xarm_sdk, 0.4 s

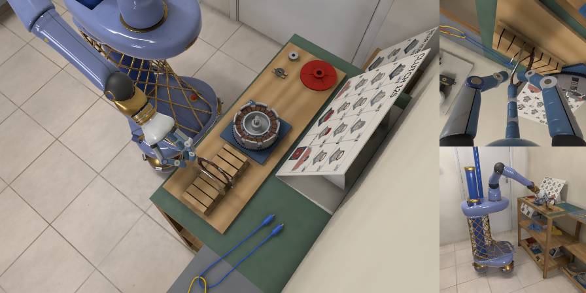R 520 -310 945, 76 0 -65, 1 100 1, 19, tips 0 -17 147, 15 9 146, -15 8 146. Base. Camera 858 -518 1838, -29 29 -91, 78 63 -5
arm.set_servo_cartesian([520.4, -309.9, 944.9, 179.5, 49.7, 179.0])
arm.set_gripper_position(112)
arm.move_thumb(0.0, -17.5, 146.7)
arm.move_index(14.9, 8.8, 146.3)
arm.move_middle(-15.4, 8.2, 146.5)
base.move(0.0, 0.0, 0.0)

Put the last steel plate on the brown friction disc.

arm.set_servo_cartesian([530.8, -308.7, 936.0, 179.4, 49.7, 179.2])
arm.move_thumb(0.0, -17.3, 146.6)
arm.move_index(14.5, 8.5, 146.5)
arm.move_middle(-15.4, 8.3, 146.4)
